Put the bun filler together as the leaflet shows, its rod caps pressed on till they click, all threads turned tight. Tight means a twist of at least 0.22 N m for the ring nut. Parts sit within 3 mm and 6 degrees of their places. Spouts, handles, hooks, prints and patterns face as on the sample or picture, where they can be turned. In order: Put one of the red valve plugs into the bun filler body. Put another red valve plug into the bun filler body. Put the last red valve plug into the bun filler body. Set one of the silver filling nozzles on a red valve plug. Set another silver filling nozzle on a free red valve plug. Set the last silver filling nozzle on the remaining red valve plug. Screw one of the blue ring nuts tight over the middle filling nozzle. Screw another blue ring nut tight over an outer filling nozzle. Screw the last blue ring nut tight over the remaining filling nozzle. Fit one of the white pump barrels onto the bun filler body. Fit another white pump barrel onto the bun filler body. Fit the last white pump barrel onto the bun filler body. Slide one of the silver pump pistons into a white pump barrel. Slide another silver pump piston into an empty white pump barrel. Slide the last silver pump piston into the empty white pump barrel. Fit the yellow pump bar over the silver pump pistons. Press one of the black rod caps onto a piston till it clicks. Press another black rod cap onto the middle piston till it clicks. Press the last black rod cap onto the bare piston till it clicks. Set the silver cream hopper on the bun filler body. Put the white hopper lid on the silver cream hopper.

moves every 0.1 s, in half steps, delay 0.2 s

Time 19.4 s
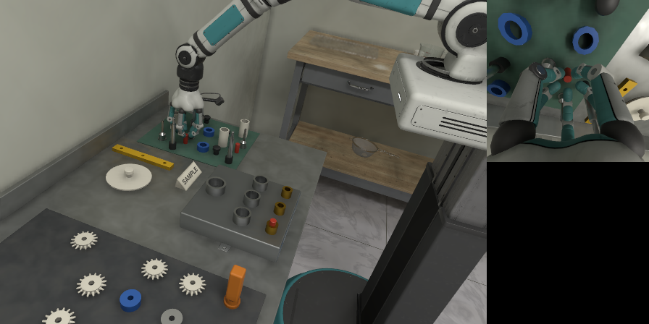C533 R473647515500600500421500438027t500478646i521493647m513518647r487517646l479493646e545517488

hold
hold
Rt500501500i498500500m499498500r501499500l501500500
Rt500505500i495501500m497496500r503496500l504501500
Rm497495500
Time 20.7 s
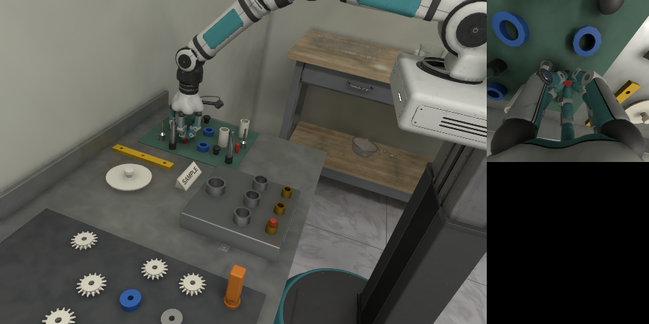C533 R473649515500600500421500438012t500486647i513496648m508511647r492511647l487496647e545518488

Rt500510495i486505491m491487491r508489492l512504492
Ri487504492
hold
hold
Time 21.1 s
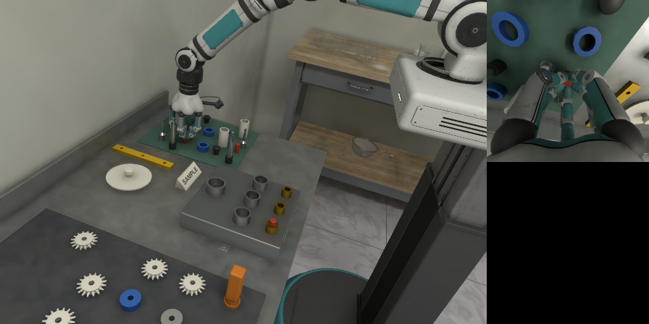C533 R473649515500600500421500438010t500487646i512496647m507510647r492510646l487496646e545518488

R502478502
R504454499
R512428489
R525416474
R543424454i486505491m491487491r509489492l513505492
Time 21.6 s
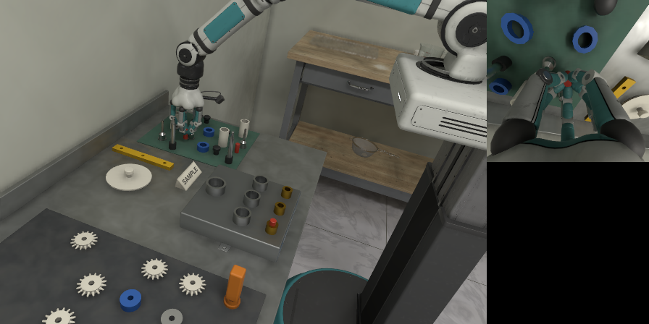C533 R475638513500600500421500438010t500487646i512496647m507510647r492510646l487496646e546509487

R561446435
R571470423i487504492m492488492r508490493l512504493
R574486420
R576496420
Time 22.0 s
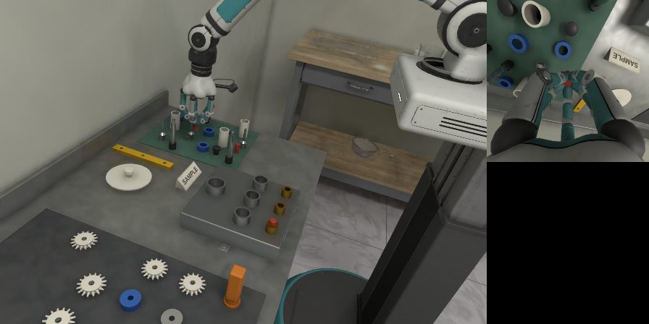C533 R487628499499600500421500438010t500487646i512496647m507510647r492510646l487496646e551489481

R574496420
R574496420
R576496420i486505492m491487491r509489492l513505492
R576496420i487504492m492487492r509490493l512504493
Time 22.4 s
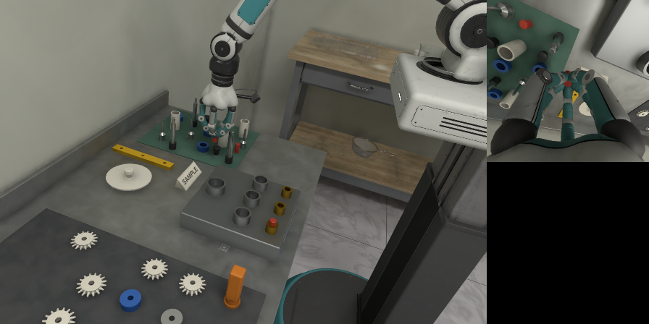C533 R503628481500600500421500438010t500487646i512496647m508510647r492510646l487496646e554478472

R574496420
R574496420
R576496420
R576496420
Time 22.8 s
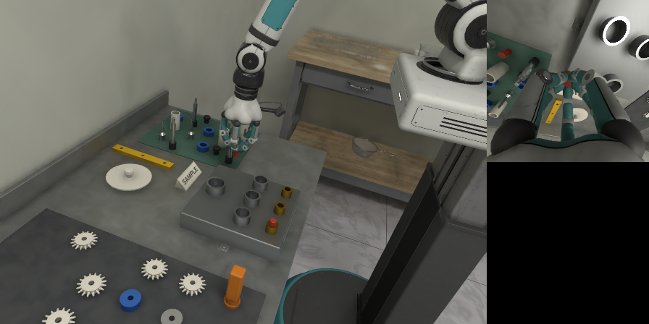C533 R517627466500600500421500439010t500487646i512496647m508510647r492511647l487496646e558471462

R574496420
R571496425t500511494i485505491m491486490r509488491l514505492
R567496432i484506490m490485490r510487491l514505491
R550496448t500512493m490485489r510487490l515505490
